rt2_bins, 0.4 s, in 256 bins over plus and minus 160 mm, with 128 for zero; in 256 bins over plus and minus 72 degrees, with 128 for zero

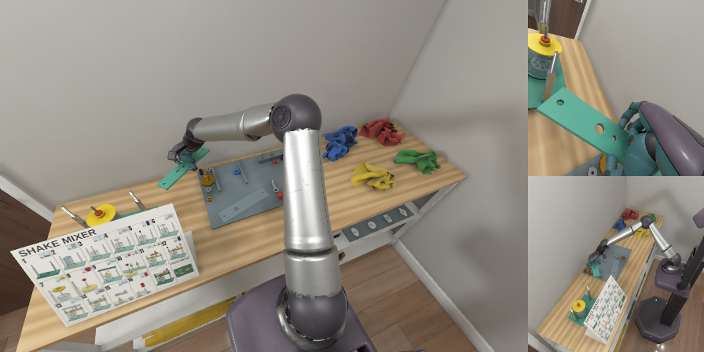R 662 192 224, -1 1 -100, 78 62 -1, 27, tips 16 19 107, 17 76 108, 6 45 62, -10 43 56, -22 42 51. Base. Camera 16 125 833, 61 -25 -75, -37 -93 0

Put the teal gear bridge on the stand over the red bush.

0 130 205 143 128 128 106 225 128 128 128 128 128 128 128 128 128 128 128 128 128 128 128 128 128 128
